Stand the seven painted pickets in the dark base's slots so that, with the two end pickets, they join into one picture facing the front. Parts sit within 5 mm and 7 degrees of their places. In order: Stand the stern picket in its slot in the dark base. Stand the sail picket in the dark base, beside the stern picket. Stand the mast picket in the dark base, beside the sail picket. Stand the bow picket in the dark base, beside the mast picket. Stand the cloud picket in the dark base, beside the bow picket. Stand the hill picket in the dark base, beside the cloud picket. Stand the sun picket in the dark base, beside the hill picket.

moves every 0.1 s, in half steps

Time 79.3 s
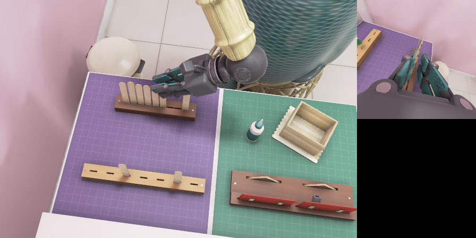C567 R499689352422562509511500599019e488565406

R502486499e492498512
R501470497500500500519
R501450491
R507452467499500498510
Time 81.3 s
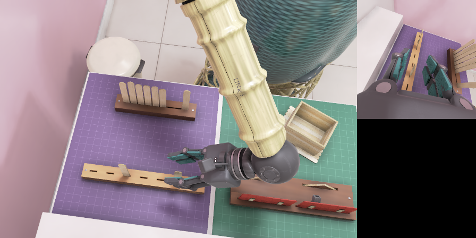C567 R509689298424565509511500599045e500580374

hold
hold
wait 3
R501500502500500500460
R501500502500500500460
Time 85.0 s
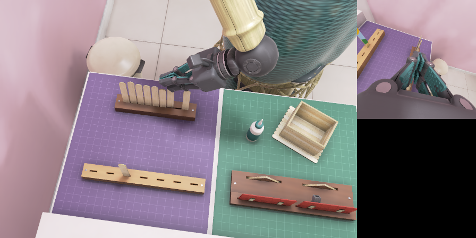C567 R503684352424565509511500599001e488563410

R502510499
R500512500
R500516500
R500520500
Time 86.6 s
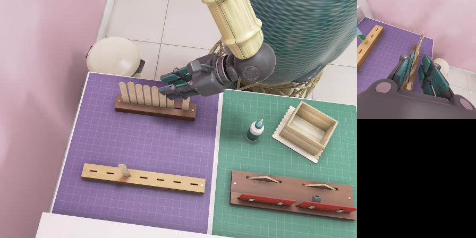C567 R504688352424565509511500599026e488564406

R497456497
R491442486500500500510e490486542
R475458456e482502515
R458480424e482516486
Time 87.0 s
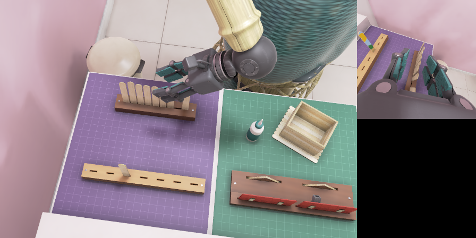C567 R501679348425565509511500599045e486563412

R451494410500500500500e482524469
R448500409e483526461
R449500410e485526461
R448502409e487528460
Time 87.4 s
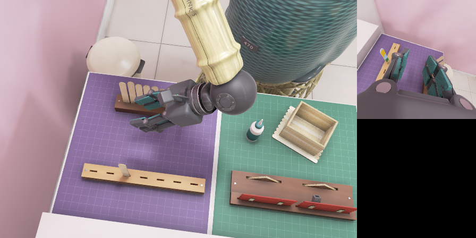C567 R489678328425565509512499599045e482568404

R448502409e489528459
R449502410e490528457
R454510419e490530457
R460524430498498501500e492534456
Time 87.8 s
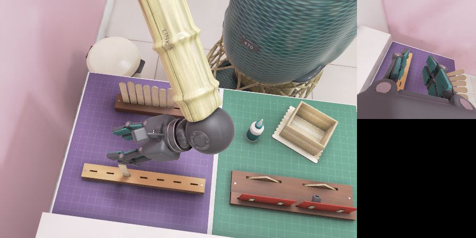C567 R477680307425565509512499599045e479575395

R477538455e494530462
R490544480e495524470
R498538494
R501524497
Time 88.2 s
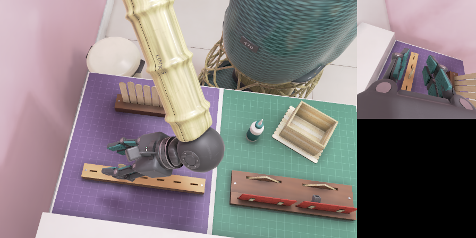C567 R474688303425565509511500599045e478581388

R502510499
hold
hold
hold
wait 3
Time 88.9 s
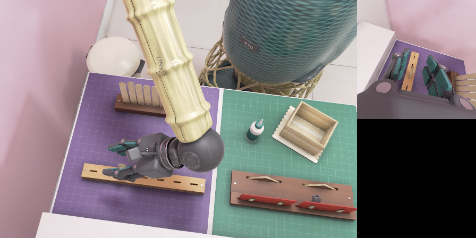C567 R475689303425565508511500599045e479581387

R500500500500500500460
R500500500500500500460
R500500500500500500460
R501500502500500500476
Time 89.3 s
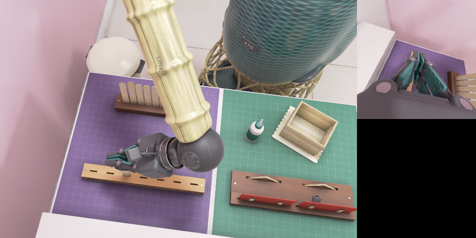C567 R474689303425565508511500599001e478581387

hold
hold
R500494500
R500484500
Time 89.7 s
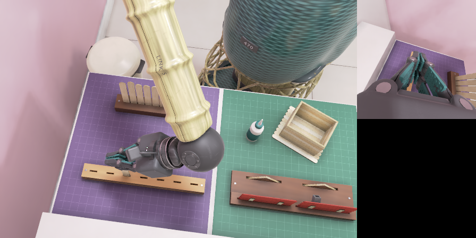C567 R474688303425565508511500599001e479581388

R503466501
R507448506e502480527
R519452523e501476532
R538476550e510472532
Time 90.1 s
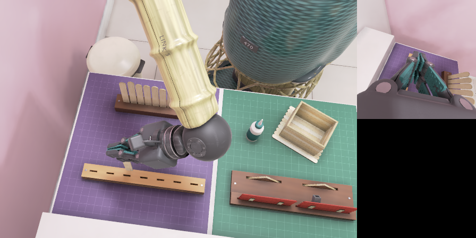C567 R478679306425565508511500599001e479576393

R556492568e517470532
R564498578e518472531
R566502582e520472529
R566504584e521472528
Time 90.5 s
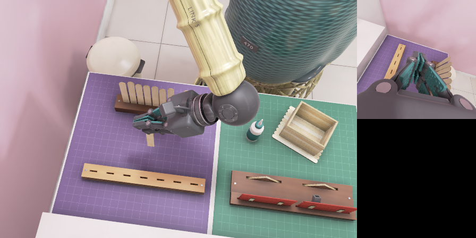C567 R490678321424565507510501599001e483570400

R566504584e523474526
R566502584e524476525
R556506579e519478523
R539510575e512484521
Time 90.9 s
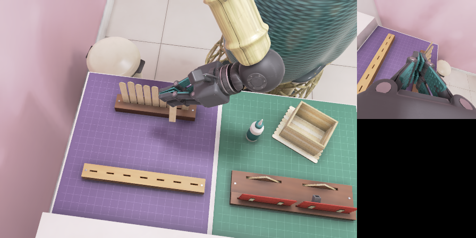C567 R505679342424565507510501599001e489564406

R524512564e503488520
R510512550
R503510531
R502508516
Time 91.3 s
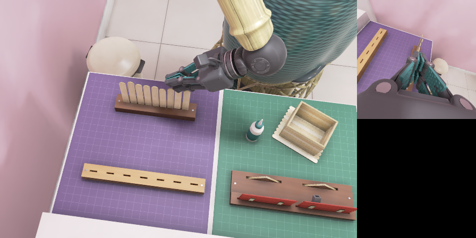C567 R507681351425565508511500599001e489562410

R502506506
hold
hold
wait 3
R500504500
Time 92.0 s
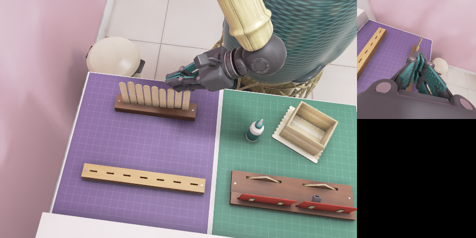C567 R507682351425565508511500599001e489562409

R502508499
R502510499
R500512500
R501508502
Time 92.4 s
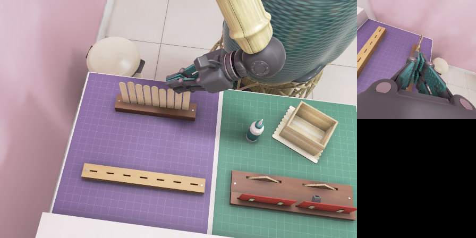C567 R507684351425565508511500599001e490563408

hold
hold
hold
R500508500
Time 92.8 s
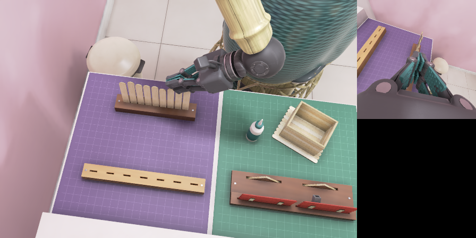C567 R507685352425565508511500599001e490563407

R500514500
R500516500
R500514500
Re493508492
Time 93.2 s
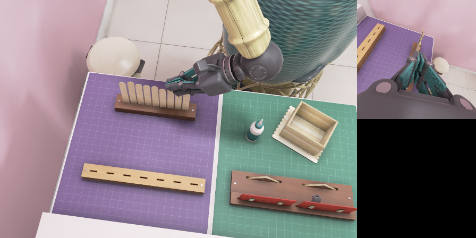C567 R507688352425565508511500599001e491564405

hold
R500500500
hold
R502500499500500500510
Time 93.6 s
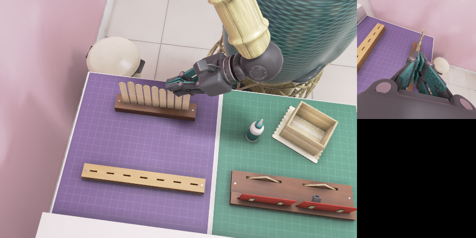C567 R507688352425565508511500599001e490564404

hold
hold
hold
R500498500500500500507
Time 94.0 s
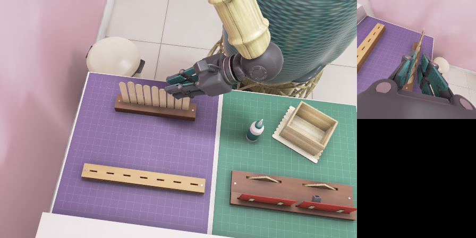C567 R507688351425565508511500599019e490564404

R500488500
R500474500500500500522
R500452506
R501432515498500501540e495476564
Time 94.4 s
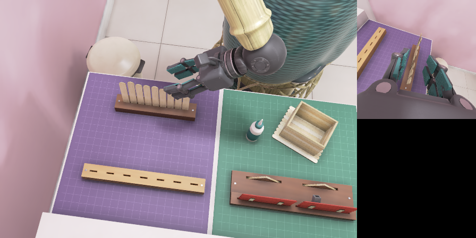C567 R507680352425565508511500599049e490562410

R505426535487500501538e494470590
R507432551477500502540e481476601
R508444555475500503524e464494586
R504458544482502503515e448512560
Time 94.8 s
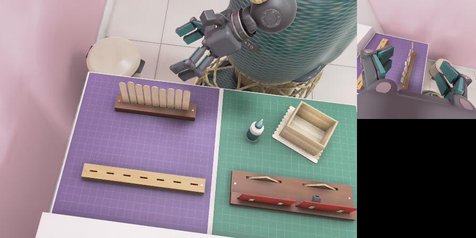C567 R509666363424565497510516598108e485558430

R500472528488502502500e460512537
R502484516492502501500
R503492507
hold
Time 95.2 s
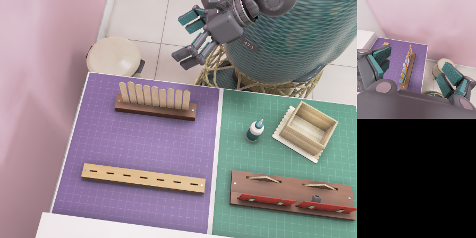C567 R509663366424564495511521597112e480559437

hold
hold
hold
hold
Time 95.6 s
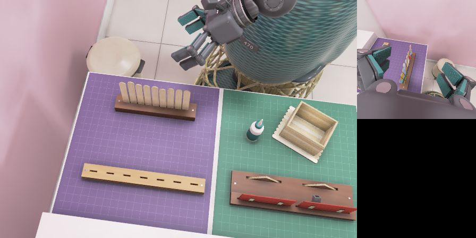C567 R509663366424564495511521597112e480559436

hold
hold
hold
hold
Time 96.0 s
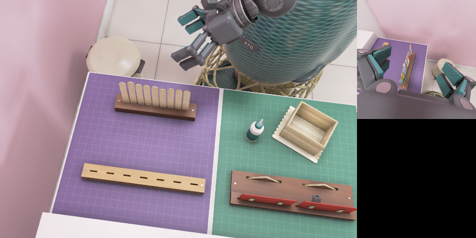C567 R509663366424564495511521597112e480559436

hold
hold
hold
hold
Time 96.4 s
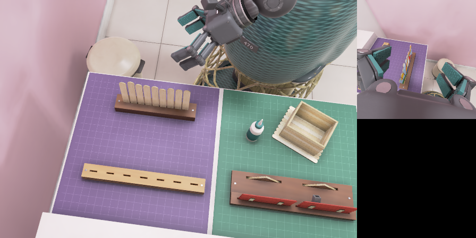C567 R509663366424564495511521597112e480559436

done
